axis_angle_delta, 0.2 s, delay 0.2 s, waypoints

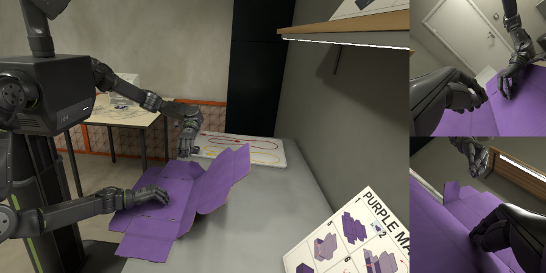R 441 -45 829, 68 31 -66, 60 29 75, 0, tips 11 42 101, 18 44 106, 3 43 105, -12 40 103, -23 40 92. L 477 80 950, -3 -47 -88, 6 88 -47, 0, tips 12 -44 103, 22 -41 104, 3 -41 105, -10 -42 102, -23 -44 92. Base. Camera 655 -718 1392, -10 91 -40, 99 12 3

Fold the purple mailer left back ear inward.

right position: 0.2 0.0 -0.8; rotation: 0.27 0.96 -0.02 1.4; thumb: 0.2 -0.1 0.0; index: -0.1 -0.7 -0.2; middle: 0.1 -0.5 -0.2; ring: 0.1 -0.3 -0.1; little: -0.1 0.0 0.0
left position: 2.5 -3.7 -5.0; rotation: -0.50 0.77 0.40 0.5; thumb: -0.4 0.9 0.2; index: 0.1 -0.1 0.1; middle: 0.0 0.0 0.0; ring: 0.0 0.0 0.0
base: 0.0 0.0 0.0
